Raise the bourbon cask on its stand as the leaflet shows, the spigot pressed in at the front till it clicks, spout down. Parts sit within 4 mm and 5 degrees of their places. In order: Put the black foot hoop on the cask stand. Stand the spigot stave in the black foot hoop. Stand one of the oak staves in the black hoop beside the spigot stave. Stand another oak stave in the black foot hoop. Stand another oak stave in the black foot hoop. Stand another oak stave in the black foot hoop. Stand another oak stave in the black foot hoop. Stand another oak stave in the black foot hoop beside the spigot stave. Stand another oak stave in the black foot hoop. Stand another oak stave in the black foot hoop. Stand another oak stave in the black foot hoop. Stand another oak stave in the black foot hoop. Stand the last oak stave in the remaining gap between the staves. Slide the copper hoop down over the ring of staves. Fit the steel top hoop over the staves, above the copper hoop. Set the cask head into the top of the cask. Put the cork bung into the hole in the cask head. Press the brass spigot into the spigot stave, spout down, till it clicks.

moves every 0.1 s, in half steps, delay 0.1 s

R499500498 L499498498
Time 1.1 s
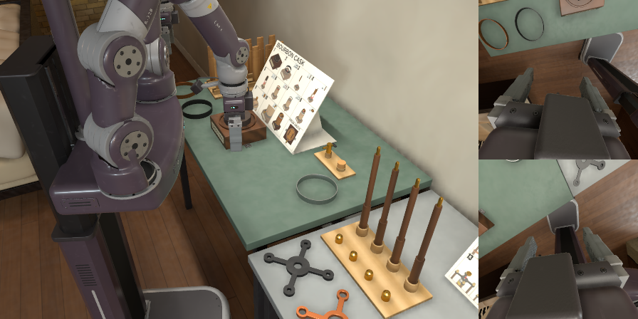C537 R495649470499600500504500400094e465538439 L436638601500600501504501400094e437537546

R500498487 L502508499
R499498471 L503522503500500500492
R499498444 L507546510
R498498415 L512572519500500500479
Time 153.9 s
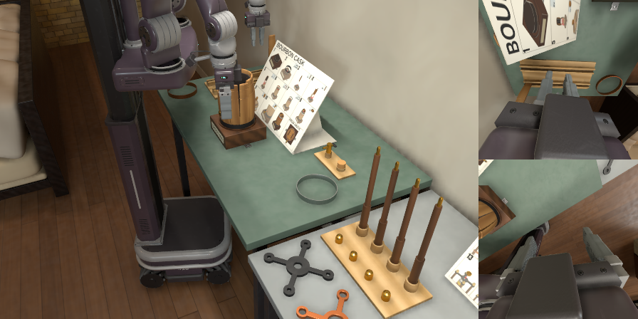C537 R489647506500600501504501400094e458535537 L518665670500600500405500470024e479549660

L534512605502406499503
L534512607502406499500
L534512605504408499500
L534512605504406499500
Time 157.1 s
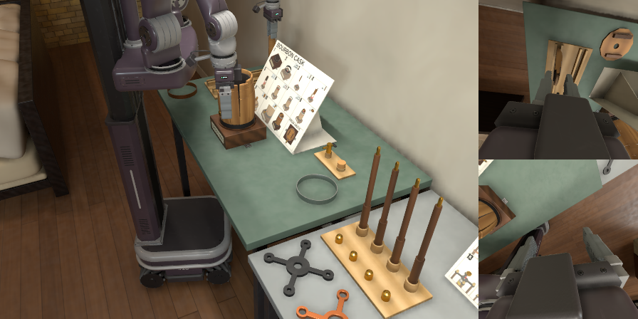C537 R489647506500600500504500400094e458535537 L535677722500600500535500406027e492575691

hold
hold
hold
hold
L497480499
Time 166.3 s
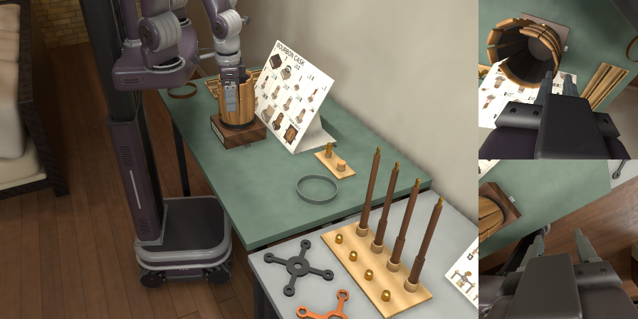C537 R492649517499600501511501401054e461535541 L488658609501600499451501587024e460540631

R544520606504482499500 L504462560501432502500
R540520613506482498478e517506522 L519460572501418502500e484474541
R530522621506482498500e531512545 L526466593503412501500e490476541
R518522622504482501495e534510548 L523474612503414501500
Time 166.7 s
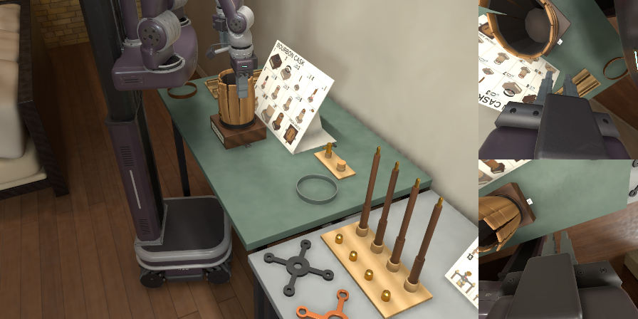C537 R501654540499600502524502403002e467537548 L489650621501600499417502555024e454535641

R512520616504482501500 L518484627503422501500
R508518603506484498500 L507490632503434501500
R505514576506488498500 L494496632504444501500
R505508547506492498500 L480500628504452501500
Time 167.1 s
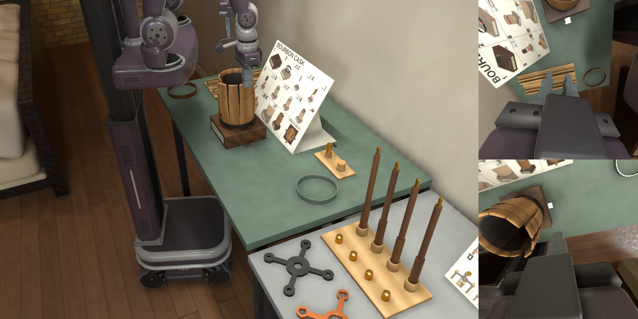C537 R504659563498600502536503407000e474539559 L493646647500600498400500502024e452532650

R503502522 L464502625504456501500
R502500508502498499500 L451504621504460501500
L437506612504462501500
R498498501 L425510608504462501500
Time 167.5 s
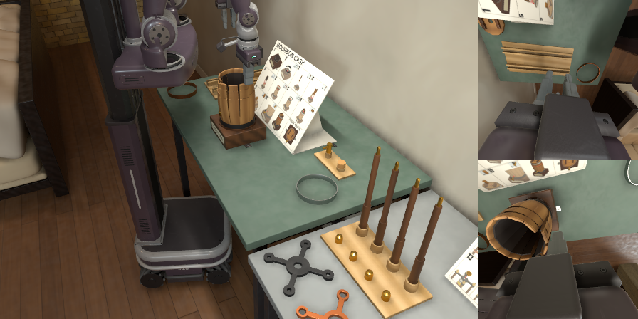C537 R505660569498600504539505408000e475540562 L487646673501600498405500470024e450532657

L412514598504460501500
L402518586503460503500
L393524572503456503500
L387532559503452503500
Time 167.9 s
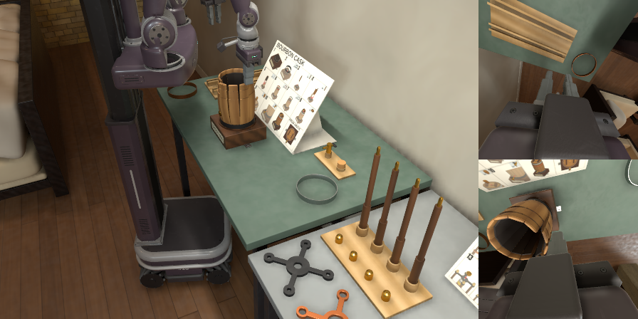C537 R505660570498600504539505408000e475540562 L469649694501600498417500444024e446533665

Re498500501 L387548540503448503500e476518562
L392564524504444505500
L406586509502442506500
L425602501501444504500
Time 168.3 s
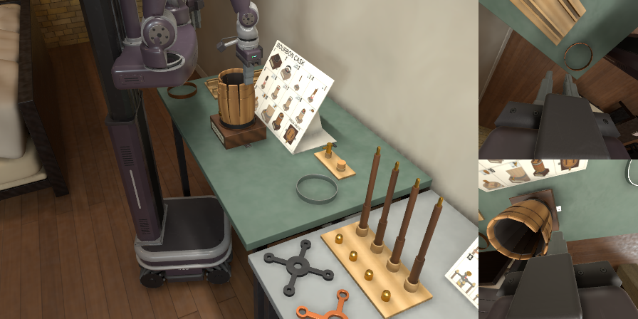C537 R505660570498600504539505408000e475540562 L446659704502600499443500418024e440538678

L444616495501454504500
Re498500501 L460622494503462503500e470608608
L476626491503472501500e477622604
Re503500501 L487626492503480501500e481632579
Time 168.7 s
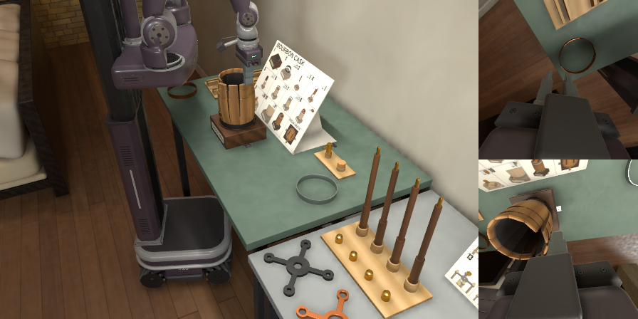C537 R505660570498600504539505408000e474541562 L433687704501600499478499403024e432563706

Re504496501 L490622495503486501500e487630559
L494614496503492501500
L498586494503496501500
L498554494
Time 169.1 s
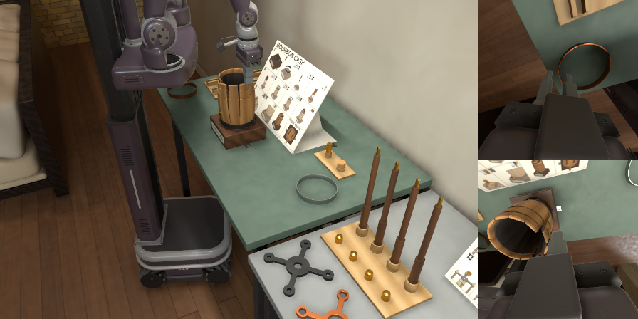C537 R505660570498600504539505408000e475540562 L431710704501600499486499401024e430584715

L499524496
hold
hold
hold
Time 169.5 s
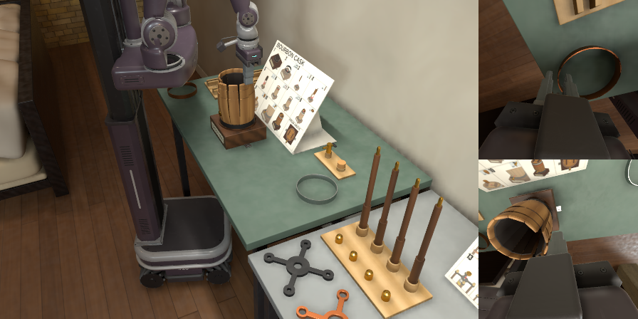C537 R505660570498600504539505408000e475540562 L431717703500600500487500401024e430591717

hold
hold
L499500498
L501500496
hold
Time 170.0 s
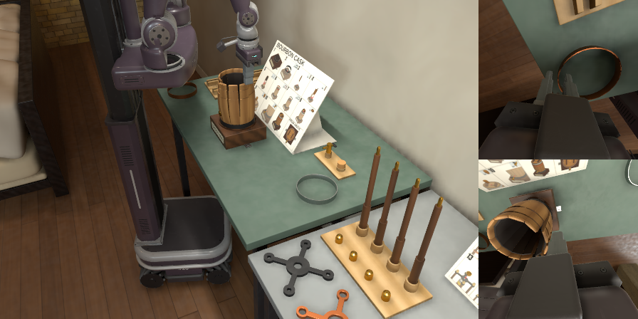C537 R505660570498600504539505408000e475540562 L431717703500600500486500401024e430592717

hold
L499498498
hold
Re489506497 L499500498
L497510499
L497520497500498500500
